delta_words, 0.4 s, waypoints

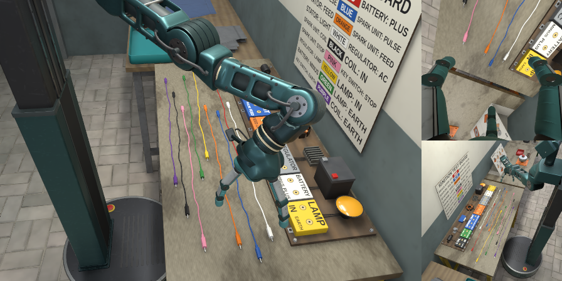R 114 559 473, 6 100 0, 99 -6 10, 146, tips 0 -81 153, 71 41 153, -71 41 153. Base. Camera 755, 2 65 76, 100 -3 0

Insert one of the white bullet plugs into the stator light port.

R right 43 down 34 away 23 tipaway 2 cw 12 tipright 12 close 32t500514500i484491500m516491500 B500500500
